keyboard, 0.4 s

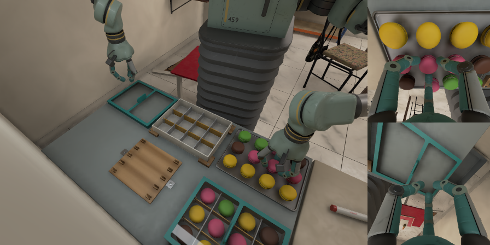R -233 434 627, 0 100 0, -80 0 60, 21, tips 0 -19 147, 16 9 146, -16 9 147. L 271 522 281, 0 100 0, -100 0 9, 39, tips 0 26 147, 24 -14 147, -24 -14 147. Base. Camera 553, -2 75 66, 100 2 0

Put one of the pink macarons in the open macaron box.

L> r9 x16 thumb 0 0 -1 index -3 2 -2 middle 1 2 -2
